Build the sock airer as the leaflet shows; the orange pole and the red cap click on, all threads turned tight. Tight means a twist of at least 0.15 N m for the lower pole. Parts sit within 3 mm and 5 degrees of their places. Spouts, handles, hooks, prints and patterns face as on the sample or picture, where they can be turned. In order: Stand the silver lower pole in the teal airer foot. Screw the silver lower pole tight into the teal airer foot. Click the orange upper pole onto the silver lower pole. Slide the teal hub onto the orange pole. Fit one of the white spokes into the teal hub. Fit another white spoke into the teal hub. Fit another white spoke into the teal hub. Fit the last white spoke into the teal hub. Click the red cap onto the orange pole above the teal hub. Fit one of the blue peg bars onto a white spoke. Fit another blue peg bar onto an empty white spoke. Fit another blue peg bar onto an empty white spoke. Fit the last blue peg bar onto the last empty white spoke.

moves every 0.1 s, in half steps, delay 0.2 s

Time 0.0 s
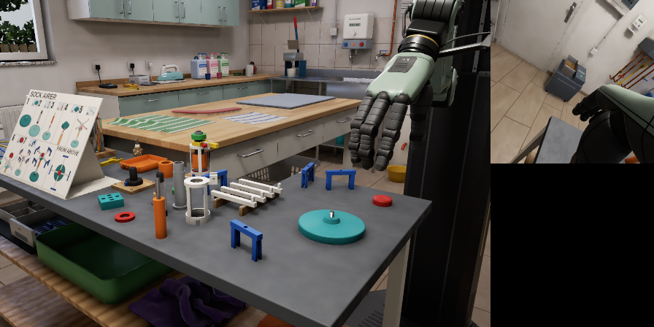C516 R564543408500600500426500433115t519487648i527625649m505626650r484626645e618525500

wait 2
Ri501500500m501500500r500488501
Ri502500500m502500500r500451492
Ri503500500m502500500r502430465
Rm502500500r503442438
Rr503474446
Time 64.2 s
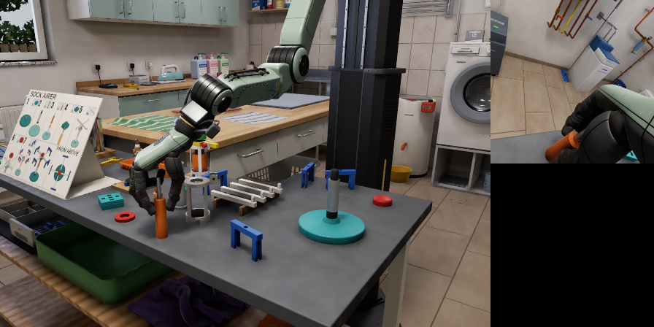C516 R453582446500600500402500479019t519535649i531573650m508573649r486548580e529513528

Rt501510498i499493499m500496499r500500496
Ri498493498r500500497
Rr500500497
Rr500501497
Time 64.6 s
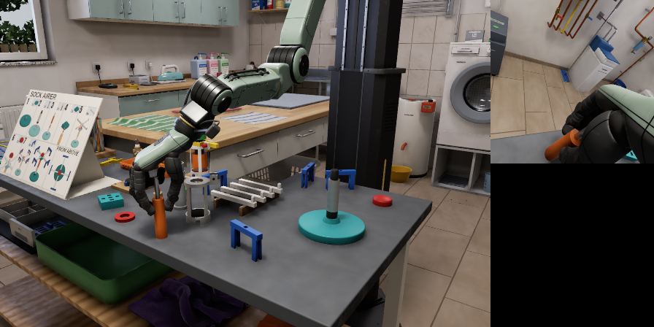C516 R453582446500600500402500479016t519537648i531573650m508573649r486548575e529513528

Ri499494498r500501497
R500498500
R500488500r500501497
R500472500
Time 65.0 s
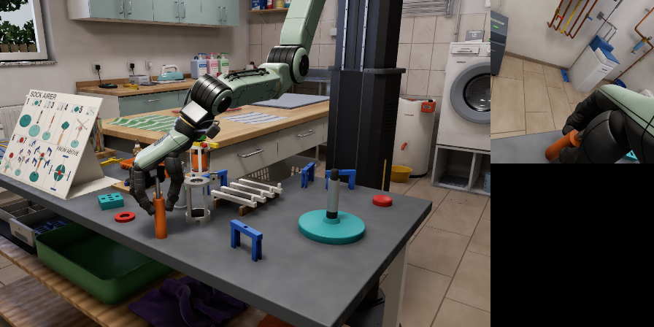C516 R453582446500600500402500479016t519537649i531573650m508572649r486549571e529513528

R502448501500494500500
R506426500500488500500r500502498
R515412501500486500500t501511497m500496498
R526408503502484501500t502513497i499493498m500495498
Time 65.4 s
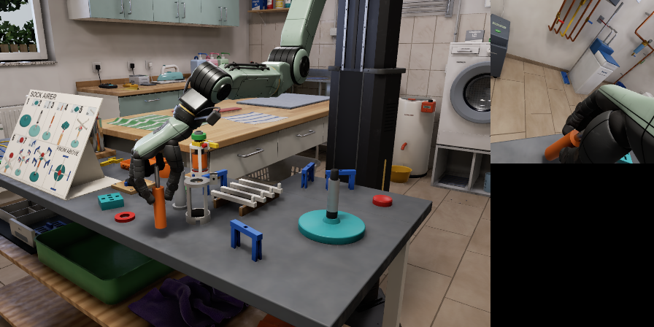C516 R453574446500600500403500476016t519537649i531573650m508572649r486550569e530513529

R544410503503482499500t502514496i499492498
R560420505501482498500m500494498
R574434507500484500500
R587448507502484501500i498492497
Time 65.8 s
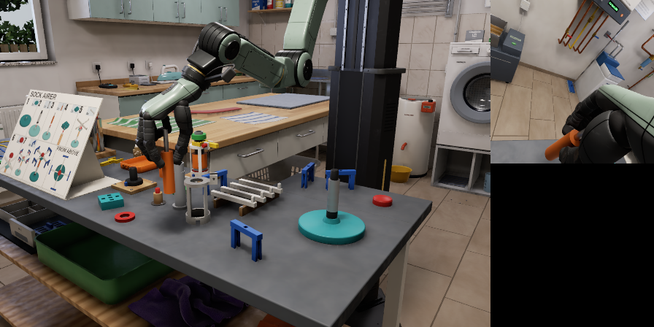C516 R461554447499600500407499464016t520538648i531573650m508572649r486552567e532516532

R593462507503482499500
R599474509503482499500
R601482510501482498500
R602486508501482498500
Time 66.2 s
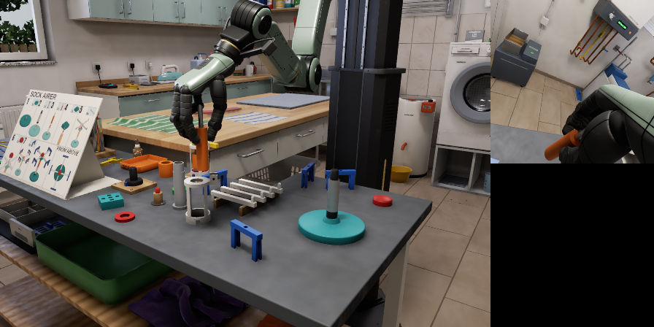C516 R480543448498600500412498452016t520538648i531573650m508572649r486552567e540519537

R602488508503484499500
R602488508503484499500
R602486508501482498500
R601486510501482498500
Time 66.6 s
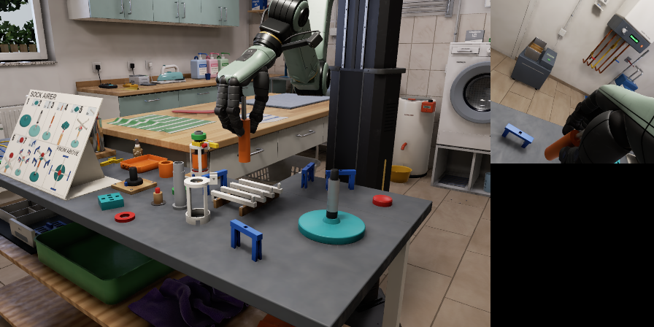C516 R502540450498600500419498442016t520538648i531573650m508572649r486552567e548523543

R603488511501482498500
R603490509501484498500
R603494509501484498500
R602500508501482498500
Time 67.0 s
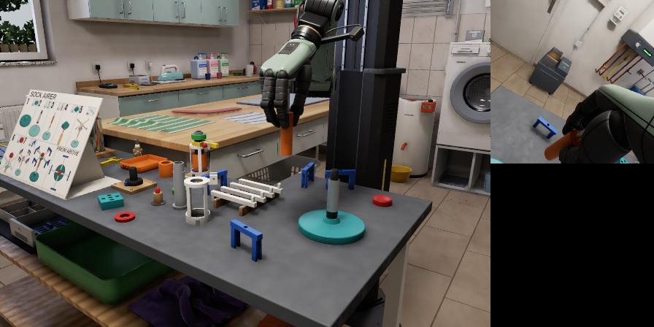C516 R524536452498600500427498431016t520538648i531573650m508572649r486552567e554525548

R591516508503484499500
R574530507503486499500
R544534503501490498500
R515530501
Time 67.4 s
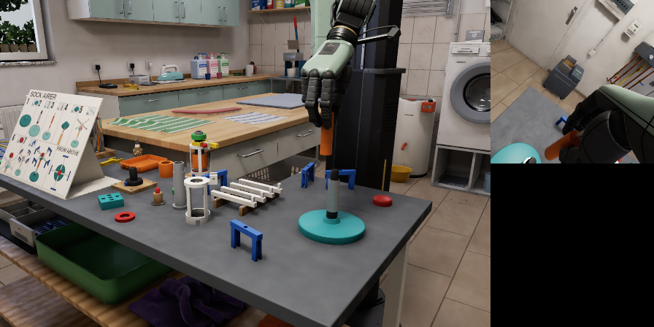C516 R545538454497600500436498423016t520538648i531573650m508572649r486552567e559526553

R502516501t501511497i499493498m499495497
R500506500t500509498i499494499m499496498
R500500500500498500500
R500500500i499494498
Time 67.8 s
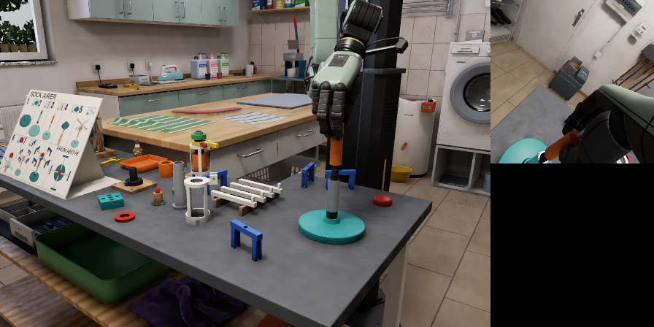C516 R549543454498600500439499421016t520537648i531573650m508572649r486552567e560527557

hold
hold
hold
R500506500499500497500t502515495i499492497m500494497r500500501
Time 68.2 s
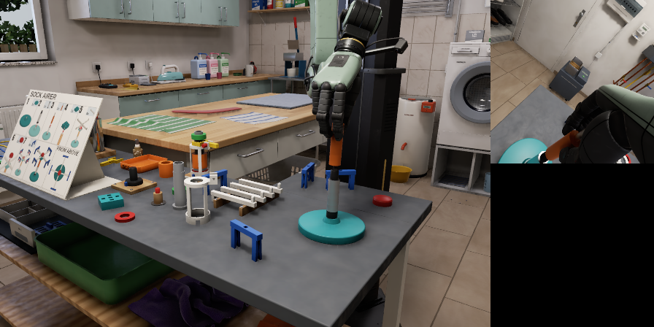C516 R549543454498600500439499421016t519537649i531573650m507572649r486552567e560527557

R497514501500500496500t502518494i499491497m500492496
R497512501t502519494i498490497m500491496
R500508500
R501506498498500499500r500500499
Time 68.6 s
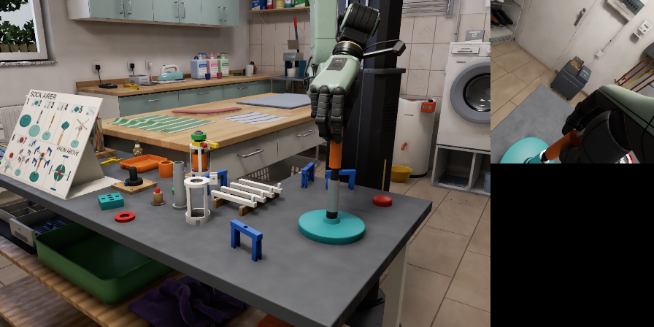C516 R548545455500600500439500421015t519538648i531573650m508572649r486552568e559527558

R500508500
R500508500
R500508500
R500510500
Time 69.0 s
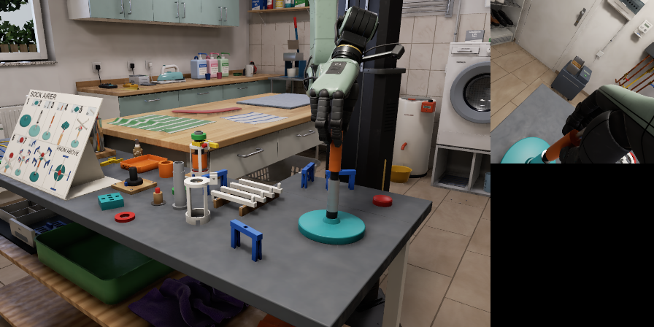C516 R548547454500600500439500421015t519538648i531573650m508572649r486552567e559527559

R500514500
R500514500
R499516502
R499516502
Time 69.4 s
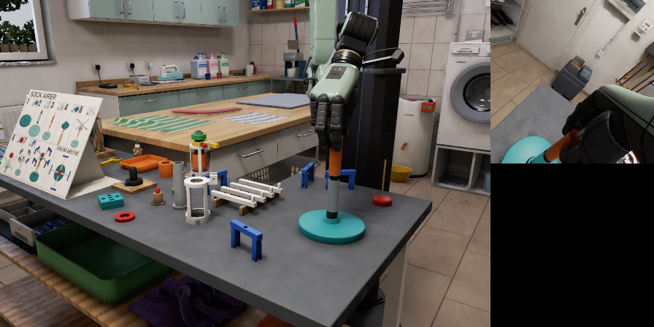C516 R548550454500600500439500421015t519538648i531573650m508572649r486552567e559527560

R500516500
R500518500
R500524500t502521493i498488496m500491496
R500528500t502524492i498487496m500490496
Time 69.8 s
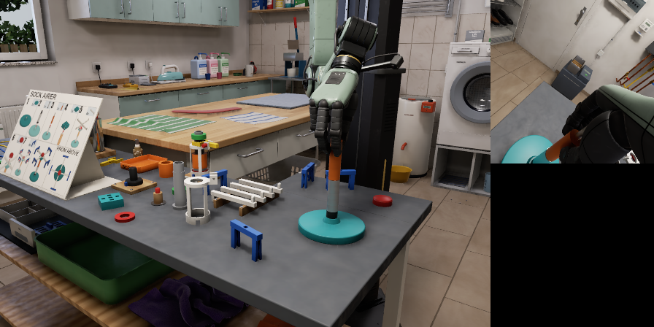C516 R548552454500600499439499421015t519538648i531573650m508572648r486552567e559527561

R500532500t503527490i498486495m500489496
hold
hold
R500520500t503527491
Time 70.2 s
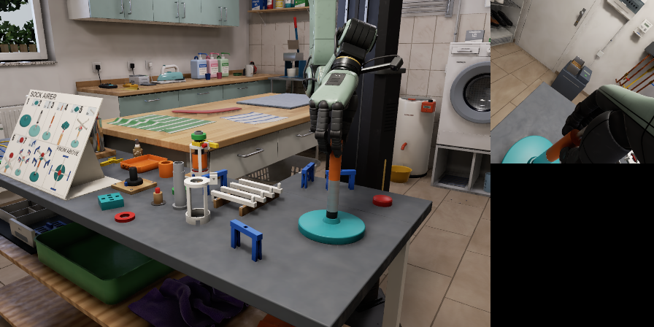C516 R548552454500600498439498421014t519538648i531572650m508571648r486552567e559527562

R500510500
R500502500
R500494500
R500494500
R500494500t502524492i497488496m499490496
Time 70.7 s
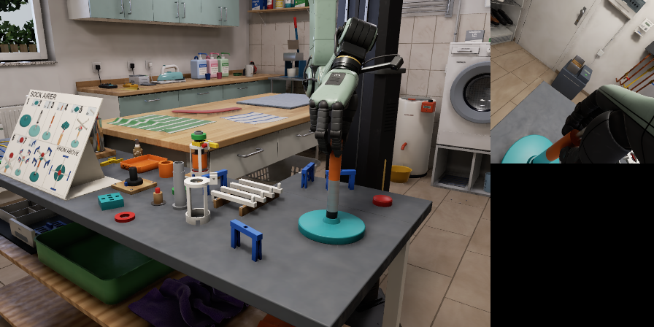C516 R548552454500600499439499421014t519538648i532572650m508571648r486552567e559527561

Rt503526491i497487496
Rt503527490i497486495m499489495
Rt502521493i498489496m500492496
Rt501507498i499496499m500497499
Rt500499500i500501500m500501500
hold
Ri500501500m500501500
Rt500500499i500501500m500501500
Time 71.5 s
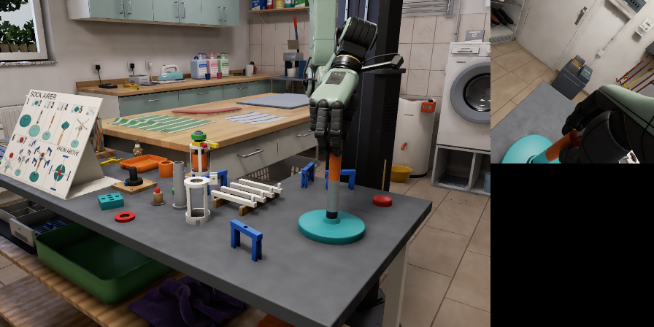C516 R548552454500600499439499421017t519536649i531573650m507572649r486552567e559527561

Rt500498500i500503500m500503500
Rt500494500i500508499m500508500r500498504
Rt500492500i499509499m501509500r500497507
Rt500495500i499506500r500497508
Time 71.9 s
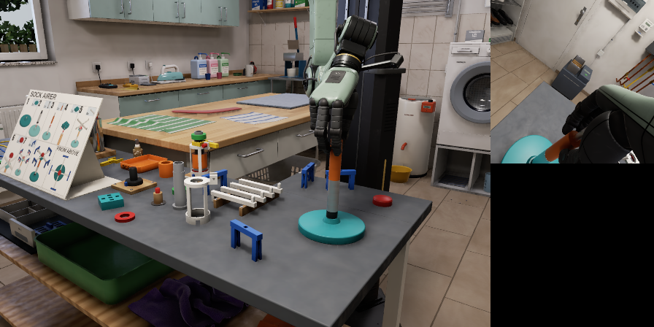C516 R548551454500600499439499421021t519535648i532575650m507574649r486552567e559527561

Rr500499507
Rr500500505
hold
Rm500501501r500500502
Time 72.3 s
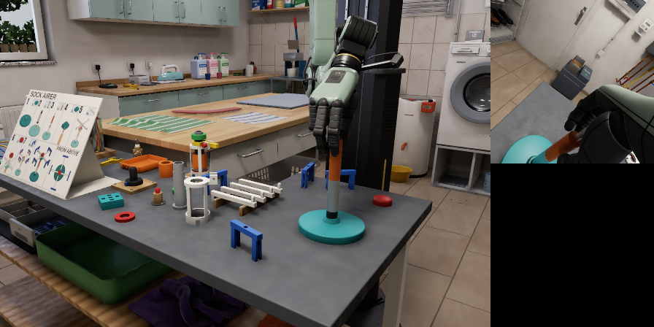C516 R548551454500600499439499421036t519528648i531584650m508583649r486548576e559527561

hold
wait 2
R500486500
R500472500500502500500
R500456500500504500500
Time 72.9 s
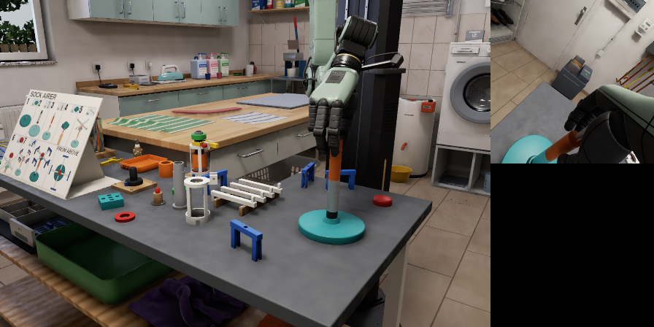C516 R548551454500600499439500421036t519528648i531584650m508584650r486549579e559527561

R500446500
R501440498502504501500
R500440500t500499501i500502500m500502500
R495440502500504500500t500495501i500506500m500505500
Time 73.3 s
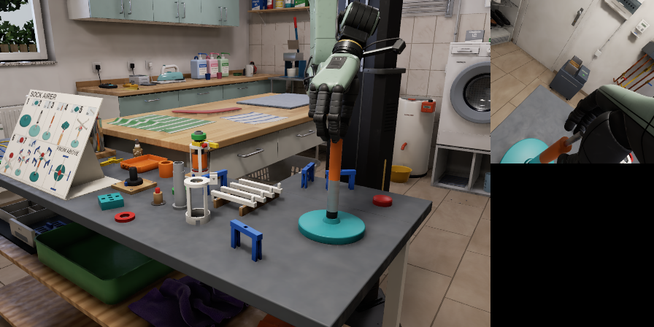C516 R548542454500600499438499422036t519528648i531583650m508584650r486549579e559527557

R483444504500504500500t501492500i500509500m500509500
R450462513500506500500t501490500i500510500m500510500
R418488525503506499500t500489500i500511500m500511500
R402510527503506499500t500491500i500508500m500508500
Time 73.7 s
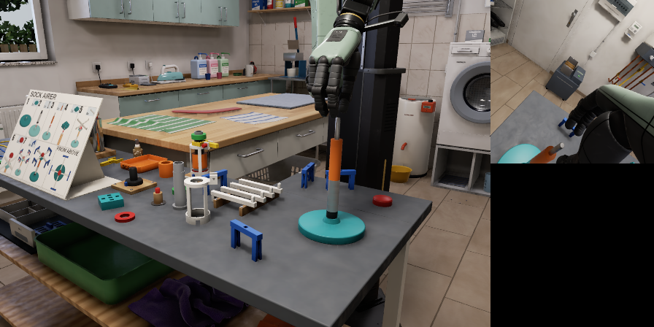C516 R547529455500600499435499424046t519524649i531589650m508589650r486549579e560525549

R400522529500506500500
R403530530499506502500
R407532527499508502500
R405532526499508502500
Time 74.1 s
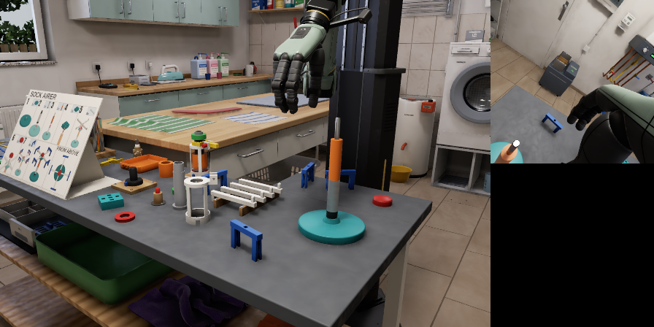C516 R527530461501600500432501427069t519512649i531600650m508600650r486549579e555526552

R403532526499508502500
R403532526499506502500
R402530527499506502500
R402530527501508503500
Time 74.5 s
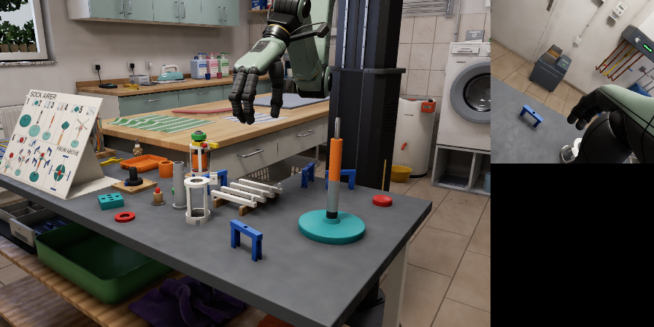C516 R506537467501600500428500431070t519512649i531600650m508601650r486549579e552526557

R403528526501508503500
R402526523499506502500
R401526525499506502500
R401528525499508502500
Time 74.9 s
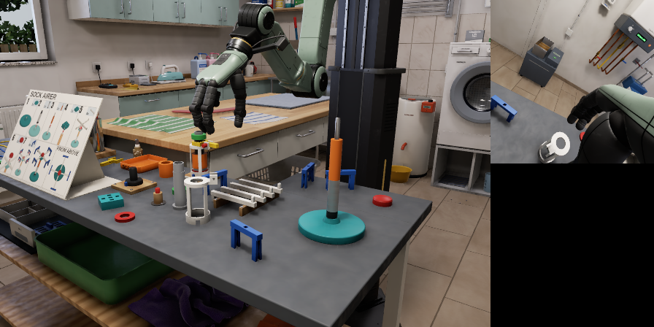C516 R484543473501600500425501434070t519512649i531600650m508601650r486549579e548526558

R401526525499508502500
R402524523499508502500
R400524522501508503500
R402524523501506503500
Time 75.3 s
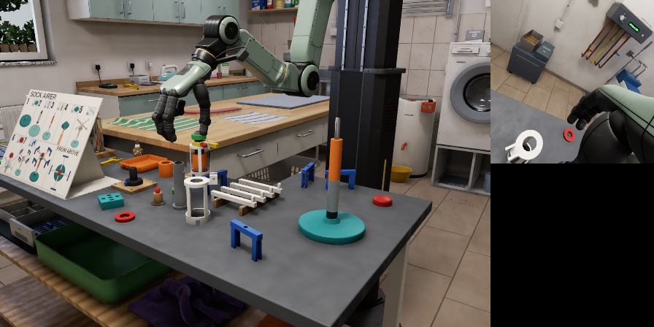C516 R462549479501600500421501438070t519512649i531600650m508601650r486549579e540525556

R402524523499506502500
R402528523499506502500
R404534524499508502500
R409544521499508502500
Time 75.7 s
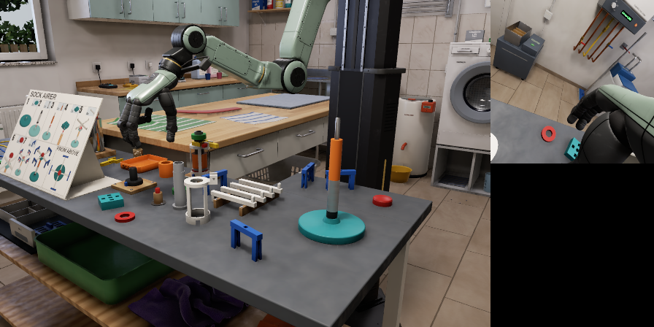C516 R440555484501600500418501442070t519512649i531600650m508601650r486549579e529521552

R416556518501506503500
R430572515500506504500
R445584511499508504500
R460588509499508502500
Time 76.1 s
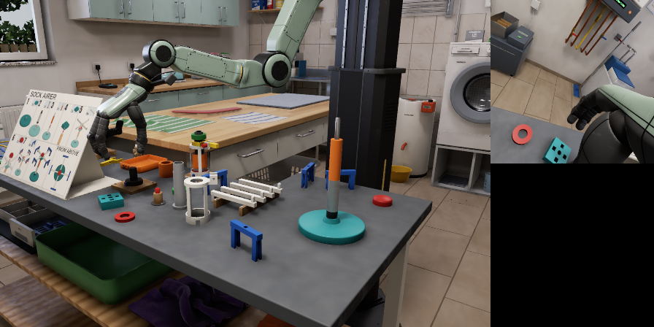C516 R420564490501600500416501446070t519512649i531600650m508601650r486549579e517516550

R477582504
R492564499501504503500
R499540497
R503518497
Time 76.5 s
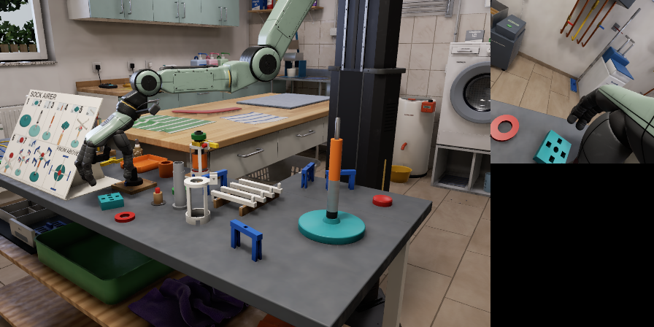C516 R410583492501600500413501450070t519511649i531600650m508601650r486549579e510512549

R503506499499500502500
hold
hold
hold
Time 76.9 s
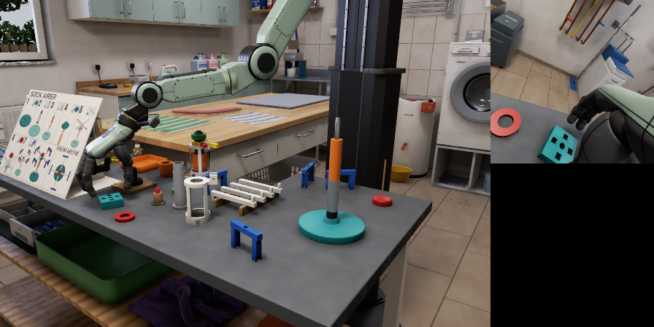C516 R410588492500600500412500452070t519511649i531600650m508601650r486549579e509512548

hold
R501500498
hold
R501500498
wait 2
R500500500
R500504500
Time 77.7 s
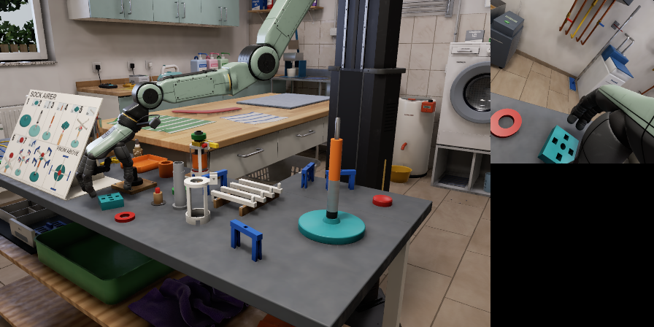C516 R410588491500600500412500452070t519511649i531600650m508601650r486549579e509512548

R500512500
R500522500
R500530500
R498528499
R498522499
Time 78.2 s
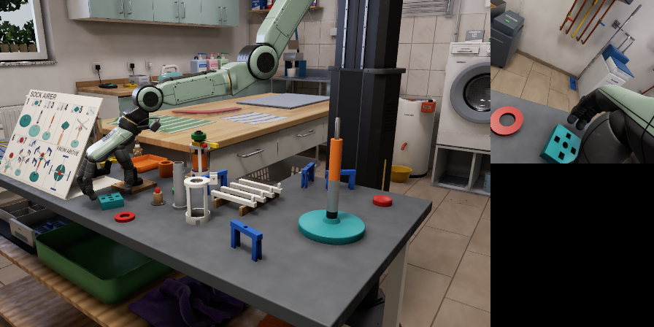C516 R410591491500600500412500452070t519511649i531600650m508601650r486549579e508511547

R500514500
hold
hold
Rt500504500i500499500m500498500
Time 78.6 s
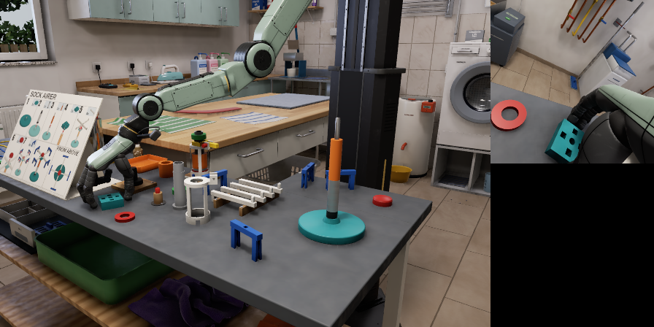C516 R410596491500600500412500452070t519511649i531600650m508601650r486549579e506510546

Rt500507500i500495500m500495500
Rm500495500
Rt500504500i500495500m500495500
Rt500503500i500495500m500494500
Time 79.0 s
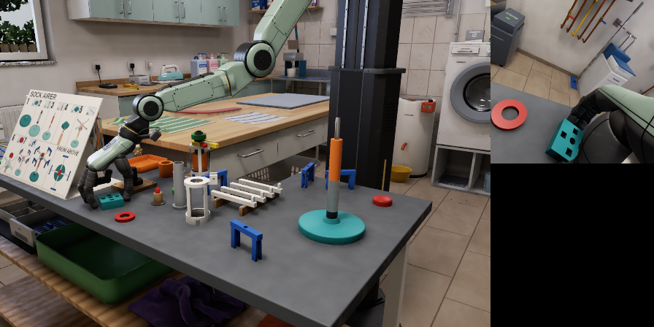C516 R410596491500600500412500452062t520516649i531597650m508597650r486549579e506510546

Rt500503500i500495500m500494500
Rt500504500i500495500m500494500
Rt500499500i500495500m500500499
Rt500505499i500498500m500497499
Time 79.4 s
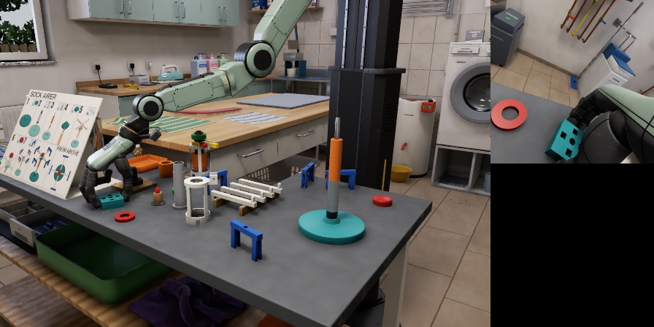C516 R410596491500600500412500452053t520519649i531592650m508591650r486549579e506510546

Rt500512498i500496499m500495498r500500497
Rt501518497i499494498m499492498r500500496
Rt501516498i499493499
Rt501516498i499492499m500491498r500500497
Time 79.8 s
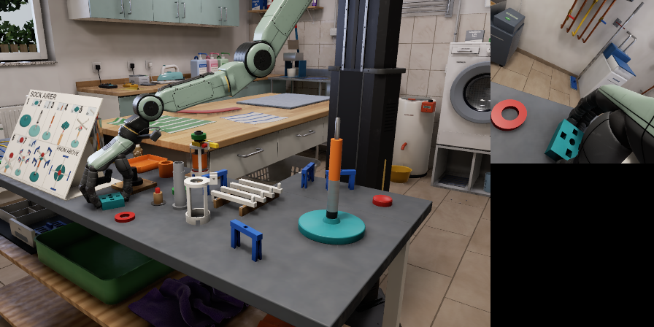C516 R410596491500600500412500452051t519520649i531590650m509591650r486549578e506510546

Rm500491498r500500497
Rr500500497
R500496500r500501497
R500486500r500501497
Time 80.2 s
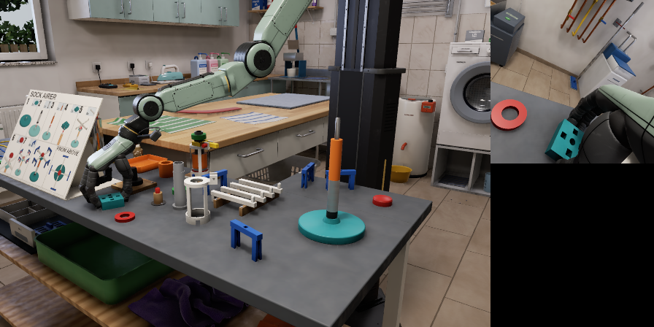C516 R410596491500600500412500452051t520520649i530590650m508590650r486549574e506510546

R500472500
R502452501500494500500r500501497
R503430497500486500500
R507412492500480500500
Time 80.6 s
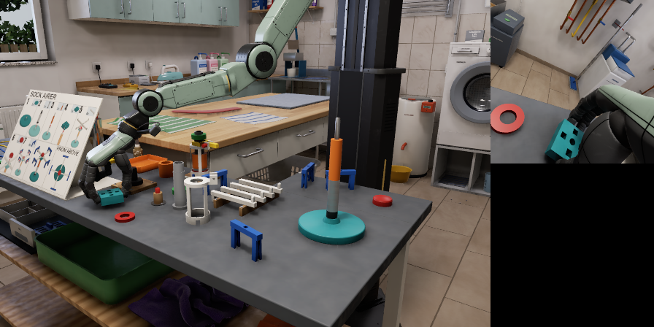C516 R410592491500600500413500451051t520520649i530590650m508590650r486550570e508511547

R514404486500474500500r500501499
R521402478501472498500
R528404470501472498500
R536410460501472498500
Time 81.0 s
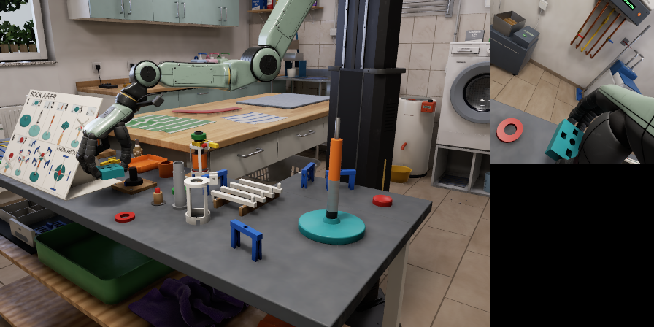C516 R412572489499600500422499437051t520520649i530590650m508590650r486551568e511513549

R544416452499472497500
R548422445499472497500
R552430441500472500500
R558438436500472500500
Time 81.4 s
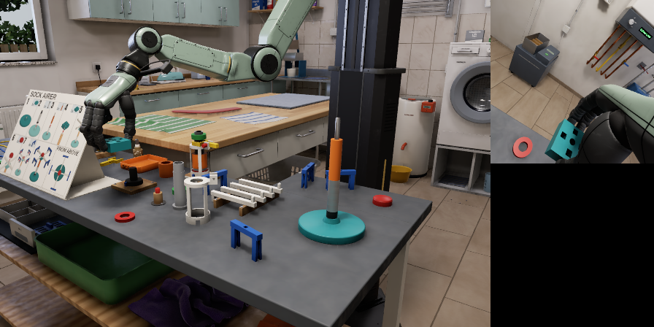C516 R421553480499600500437499422051t520520649i530590650m508590650r486551568e511512547

R561444435501474498500
R561444435501474498500
R559442433499472497500
R559444433499472497500
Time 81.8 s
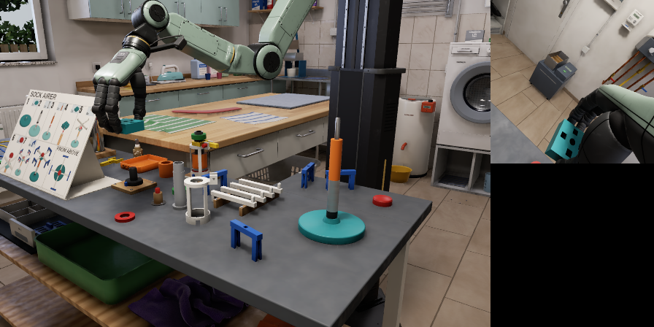C516 R434540466499600500454500411051t520520649i530590650m508590650r486551568e511511542

R561444435501472498500
R557448440500474500500
R548452445498478499500
R536466462499484497500
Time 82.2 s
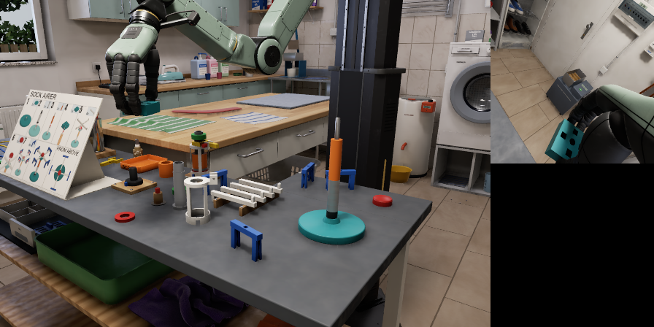C516 R447527452499600500474500403051t520520649i530590650m508590650r486551568e510507533

R521480478501490498500
R510492491
R503496497
R500498500498500499500
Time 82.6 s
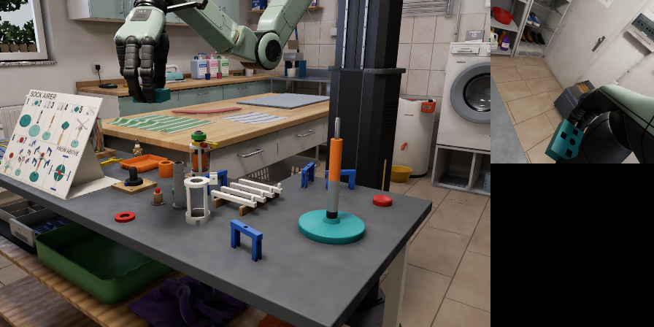C516 R454521444499600500484500401051t520520649i530590650m508590650r486551568e510503527

hold
hold
B494500504
B485500510
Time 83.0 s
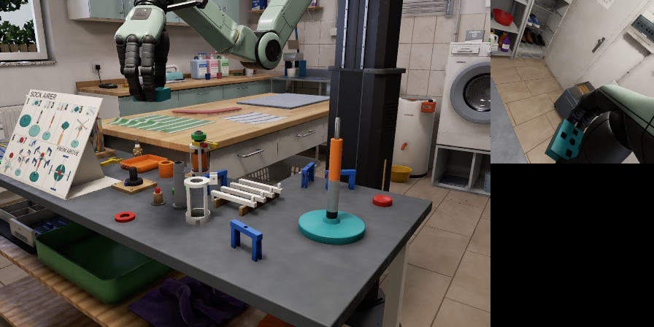C516 R454521444500600499484499401051t520520649i530590650m508590650r486551568e510503527

B474500517
B464499523
R509494504 B456499528
R508496501 B450499531
